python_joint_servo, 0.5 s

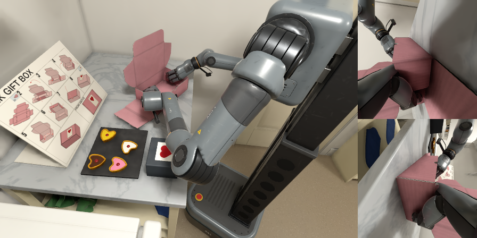R joints -8 21 -27 112 31 -37 -84, 532 -107 38, 79 -5 -61, 5 100 -2, 13, tips 15 34 122, 25 66 124, 6 62 123, -14 60 121. L joints 6 45 -45 108 36 -19 -64, 541 112 25, 78 -4 -62, 4 100 -1, 1, tips 13 -34 122, 24 -52 124, 6 -51 123, -13 -51 120. Torso joints 735. Base. Camera 33 660 646, 35 -61 -71, -84 -55 6
right.servo_j([-0.135, 0.366, -0.466, 1.961, 0.548, -0.645, -1.473])
right.gripper.move(0.013)
right.move_thumb(0.015, 0.034, 0.122)
right.move_index(0.025, 0.066, 0.124)
right.move_middle(0.006, 0.062, 0.123)
right.move_ring(-0.014, 0.060, 0.121)
left.servo_j([0.113, 0.783, -0.782, 1.887, 0.627, -0.335, -1.113])
left.gripper.move(0.001)
left.move_thumb(0.013, -0.034, 0.122)
left.move_index(0.024, -0.052, 0.124)
left.move_middle(0.006, -0.051, 0.123)
left.move_ring(-0.013, -0.051, 0.120)
torso.move(0.735)
base.move(0.000, 0.000, 0.000)

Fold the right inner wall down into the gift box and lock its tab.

right.servo_j([-0.125, 0.377, -0.468, 1.948, 0.572, -0.632, -1.487])
right.gripper.move(0.000)
right.move_thumb(0.021, 0.059, 0.112)
right.move_index(0.024, 0.047, 0.118)
right.move_middle(0.006, 0.055, 0.121)
left.servo_j([0.086, 0.787, -0.752, 1.928, 0.590, -0.355, -1.096])
left.gripper.move(0.019)
left.move_thumb(0.016, -0.026, 0.123)
left.move_index(0.025, -0.063, 0.125)
left.move_middle(0.006, -0.063, 0.124)
left.move_ring(-0.014, -0.063, 0.120)
